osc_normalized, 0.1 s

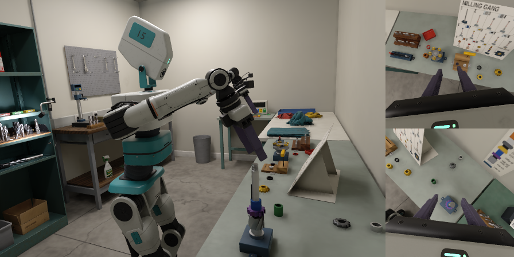R 570 -380 1091, 40 19 -90, 42 -91 0, 74. L 570 381 1121, 47 7 -88, 14 -99 0, 48. Base. Camera 570 -1163 1325, -24 95 -19, 97 23 -7

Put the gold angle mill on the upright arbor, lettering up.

[0.014, 0.143, -0.001, -0.006, 0.000, -0.042, -0.22, 0.000, 0.000, 0.000, 0.000, 0.000, 0.000, 0.25, 0.000, 0.000, 0.000]
